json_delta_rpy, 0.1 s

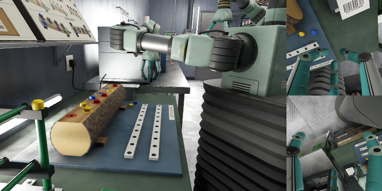R 362 -125 338, 0 0 -100, 0 100 0, 142, tips 0 -82 147, 71 41 147, -71 41 147. L 512 196 145, -1 0 -100, 90 -44 -1, 31, tips 0 24 147, 20 -12 146, -21 -12 147. Base. Camera -405 731 331, 85 -46 -26, -47 -88 2

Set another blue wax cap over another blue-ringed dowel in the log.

{"left": {"position": {"x": -2.7, "y": 15.6, "z": -14.2}, "rotation": {"roll": 0.0, "pitch": 0.0, "yaw": 3.5}}}
